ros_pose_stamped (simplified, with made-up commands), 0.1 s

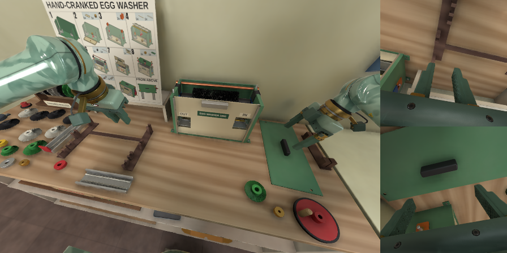R 584 -306 92, 2 36 -93, -100 6 0, 101. L 466 300 172, 28 0 -96, -1 100 0, 31. Base. Head 11 45. Camera 200 15 455, 69 13 -71, 19 -98 0
right_pose: {position: {x: 0.5844, y: -0.3063, z: 0.0917}, orientation: {x: -0.675, y: 0.714, z: 0.128, w: 0.133}}
right_gripper: {position: 0.1012}
left_pose: {position: {x: 0.4663, y: 0.3003, z: 0.1723}, orientation: {x: -0.003, y: 0.990, z: 0.000, w: 0.141}}
left_gripper: {position: 0.0306}
base: {forward: 0.0000, left: 0.0000, turn_left: 0.000}
head: {pan: 0.190, tilt: 0.784}

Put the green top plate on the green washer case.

right_pose: {position: {x: 0.5852, y: -0.3183, z: 0.0772}, orientation: {x: -0.674, y: 0.717, z: 0.124, w: 0.128}}
left_pose: {position: {x: 0.4663, y: 0.3004, z: 0.1722}, orientation: {x: -0.003, y: 0.990, z: 0.000, w: 0.141}}
base: {forward: 0.0000, left: 0.0001, turn_left: 0.000}
